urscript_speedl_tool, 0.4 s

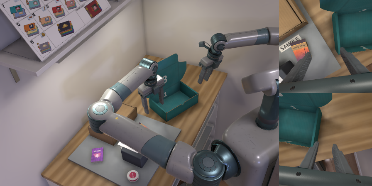R 259 1034 1260, -23 97 9, 79 13 60, 40. L -20 1033 1074, 5 100 4, 81 -6 59, 86. Base. Camera 1161, -6 66 75, 100 9 0

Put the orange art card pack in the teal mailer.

speedl(in_tool([0.006, 0.031, -0.030, 0.10, -0.08, 0.01]), a=5) # right
rq_move(174) # right
speedl(in_tool([-0.013, -0.177, 0.002, 0.05, -0.01, -0.27]), a=5) # left
rq_move(83) # left
set_base([0.000, 0.000, 0.000])
